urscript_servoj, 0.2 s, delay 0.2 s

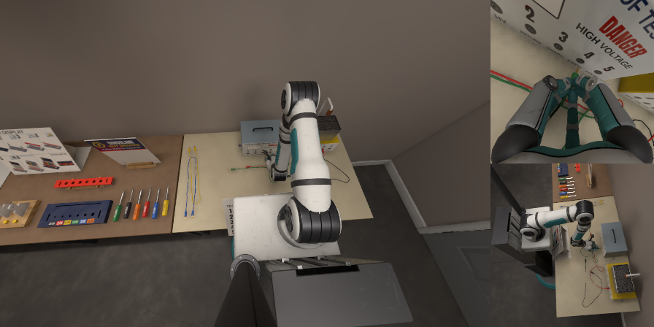R joints 2 68 129 1 -63 109, 500 -23 856, 71 -5 -70, -28 -93 -22, 7, tips 0 -11 147, 12 -4 148, 7 9 147, -6 10 147, -11 -5 147. Torso joints 866. Base. Camera 6 183 1792, 45 -3 -89, -7 -100 0
servoj([0.0435, 1.1852, 2.2563, 0.0218, -1.0997, 1.8956])
rq_move(243)
set_thumb([0.000, -0.011, 0.147])
set_index([0.012, -0.004, 0.148])
set_middle([0.007, 0.009, 0.147])
set_ring([-0.006, 0.010, 0.147])
set_little([-0.011, -0.005, 0.147])
set_torso([0.866])
set_base([0.000, 0.000, 0.0000])

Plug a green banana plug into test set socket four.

servoj([0.0512, 1.1901, 2.2279, 0.0015, -1.0998, 1.8848])
rq_move(255)
set_thumb([0.000, -0.010, 0.147])
set_index([0.010, -0.004, 0.146])
set_middle([0.006, 0.009, 0.146])
set_ring([-0.005, -0.003, 0.140])
set_little([-0.002, 0.006, 0.140])
set_base([0.000, 0.000, 0.0002])
